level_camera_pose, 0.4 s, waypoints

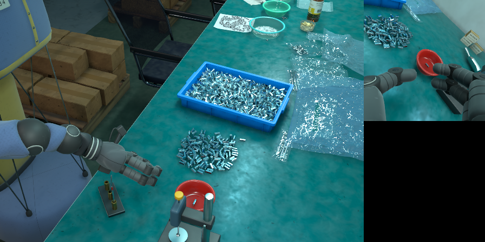R -61 858 803, 83 55 10, 36 -38 -85, 28, tips 0 -26 159, 15 24 161, -15 24 160. Camera 978, 1 64 77, 100 -2 0
R485714451583555510536462415028t500500500i500500500m500500500

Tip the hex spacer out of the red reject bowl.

R500716449557580520569466436028
